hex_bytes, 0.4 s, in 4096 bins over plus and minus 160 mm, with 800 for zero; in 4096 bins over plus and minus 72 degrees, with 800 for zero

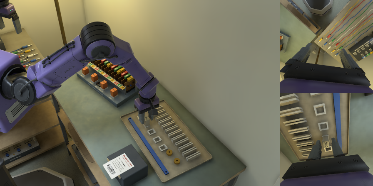R 31 967 845, 0 100 0, -88 0 -48, 36. L -628 752 1237, 0 100 0, -92 0 40, 94. Base. Camera 1018, 0 69 72, 100 0 0

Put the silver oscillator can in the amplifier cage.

7FD7FF810800800800EB0800800800800800800000800800800
